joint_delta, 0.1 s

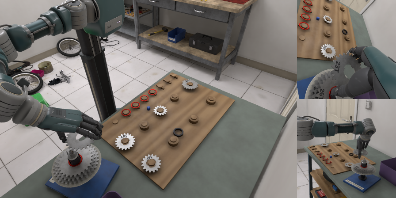R joints 74 91 -73 71 127 -79 -76, 423 -546 183, 2 1 -100, 61 79 2, 93, tips 22 9 127, 23 122 116, 4 112 125, -13 109 120, -27 104 103. Torso joints 713. Base. Camera 815 -719 653, -42 61 -67, 84 55 -4

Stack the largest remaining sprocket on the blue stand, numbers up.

R491471504393503449414485t498513500i500500500m500491502r501494502l500501500 B500500500
